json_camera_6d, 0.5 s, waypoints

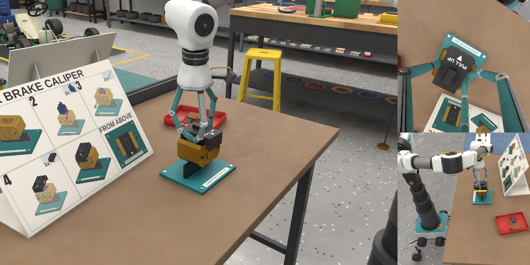R -9 16 893, -1 86 51, -61 40 -68, 36, tips 0 -58 200, 5 6 194, -5 6 194. Base. Camera 527, 2 -90 -44
{"arm": {"position": [-0.009, 0.016, 0.893], "rotation": [0.790, 0.315, -0.525, -0.613, 0.397, -0.683], "gripper": 0.036, "thumb": [0.000, -0.058, 0.200], "index": [0.005, 0.006, 0.194], "middle": [-0.005, 0.006, 0.194]}, "base": [0.000, 0.000, 0.000]}

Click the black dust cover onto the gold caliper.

{"arm": {"position": [-0.007, 0.009, 0.891], "rotation": [0.790, 0.311, -0.529, -0.613, 0.382, -0.692], "gripper": 0.022, "thumb": [0.000, -0.032, 0.198], "index": [-0.004, -0.008, 0.189], "middle": [0.004, -0.010, 0.188]}, "base": [0.000, 0.000, 0.000]}
